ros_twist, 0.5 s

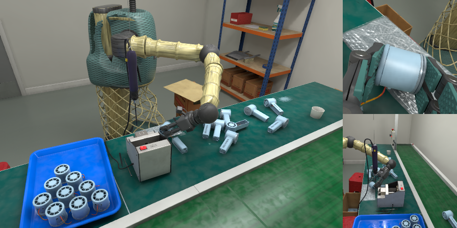R 477 -596 57, -79 16 -59, 19 98 0, 51. Camera 721 -1447 672, -22 82 -52, 96 28 2

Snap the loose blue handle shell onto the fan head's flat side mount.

twist: {linear: {x: -0.021, y: 0.000, z: 0.009}, angular: {x: -0.12, y: -0.68, z: 0.01}}
gripper: {position: 0.042}
